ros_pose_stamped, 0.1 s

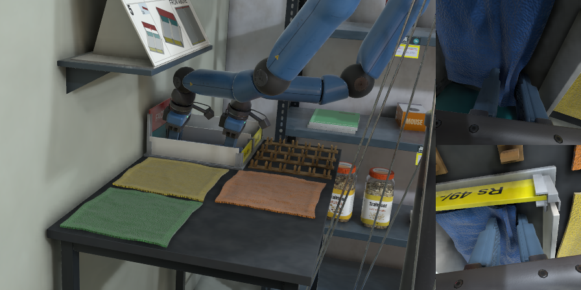R 497 62 854, 23 -5 -97, -37 92 -14, 26. L 660 127 856, 27 -11 -96, -36 91 -21, 26. Base. Camera -468 1449 1395, 56 -77 -30, -80 -60 6
right_pose: {position: {x: 0.4974, y: 0.0621, z: 0.8541}, orientation: {x: -0.196, y: 0.973, z: -0.049, w: 0.108}}
right_gripper: {position: 0.0261}
left_pose: {position: {x: 0.6595, y: 0.1274, z: 0.8557}, orientation: {x: -0.197, y: 0.969, z: -0.083, w: 0.121}}
left_gripper: {position: 0.0256}
base: {forward: 0.0000, left: 0.0000, turn_left: 0.000}

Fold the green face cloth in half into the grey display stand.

right_pose: {position: {x: 0.4972, y: 0.0636, z: 0.8560}, orientation: {x: -0.196, y: 0.973, z: -0.047, w: 0.110}}
left_pose: {position: {x: 0.6592, y: 0.1282, z: 0.8574}, orientation: {x: -0.196, y: 0.970, z: -0.079, w: 0.123}}
base: {forward: 0.0000, left: -0.0001, turn_left: 0.000}
